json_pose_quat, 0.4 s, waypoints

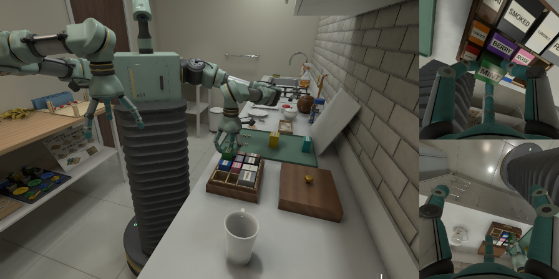R 422 -122 283, 0 0 -100, -70 71 0, 142, tips 0 -82 146, 71 41 146, -71 41 146. L 359 286 106, 3 0 -100, 91 41 2, 46, tips 0 32 146, 25 -14 146, -28 -15 146. Base. Camera 1082 -7 533, -86 25 -44, 27 96 1
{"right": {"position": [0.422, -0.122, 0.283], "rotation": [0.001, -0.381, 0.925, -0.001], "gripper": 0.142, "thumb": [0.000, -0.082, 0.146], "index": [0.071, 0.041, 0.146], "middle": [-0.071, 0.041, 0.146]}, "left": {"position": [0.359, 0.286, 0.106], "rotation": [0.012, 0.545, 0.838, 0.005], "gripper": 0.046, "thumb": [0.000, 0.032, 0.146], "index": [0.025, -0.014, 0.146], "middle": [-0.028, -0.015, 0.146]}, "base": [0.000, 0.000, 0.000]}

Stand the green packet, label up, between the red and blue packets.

{"right": {"rotation": [-0.001, -0.379, 0.925, -0.002]}, "left": {"position": [0.359, 0.286, 0.094], "rotation": [0.008, 0.545, 0.839, 0.006], "gripper": 0.031, "thumb": [-0.001, 0.022, 0.143], "index": [0.021, -0.011, 0.144], "middle": [-0.017, -0.004, 0.141]}}
